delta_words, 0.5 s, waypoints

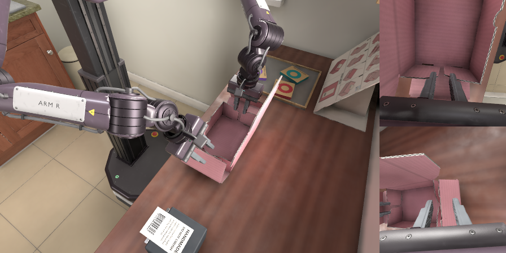R 39 533 349, 53 85 8, -51 38 -77, 38. L 184 601 588, 0 100 0, -84 0 54, 25. Base. Camera 679, -1 77 64, 100 1 0

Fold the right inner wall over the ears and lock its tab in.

R left 2 down 75 near 15 tipaway 20 tipright 13 open 25 L left 1 down 7 away 1 tipaway 0 open 1 B500500500
